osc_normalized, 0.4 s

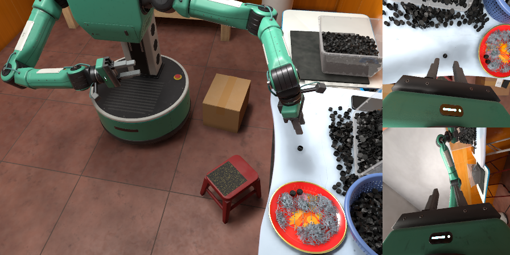R 431 227 243, -24 96 15, -15 12 -98, 40. L 496 820 121, 8 42 -91, 99 -16 1, 36. Camera 1195 643 920, -61 -18 -77, -22 97 -6

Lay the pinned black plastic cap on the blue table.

[0.000, 0.000, 0.000, 0.000, 0.000, 0.000, 0.28, -0.004, -0.010, 0.037, 0.000, 0.000, 0.000, 0.35]
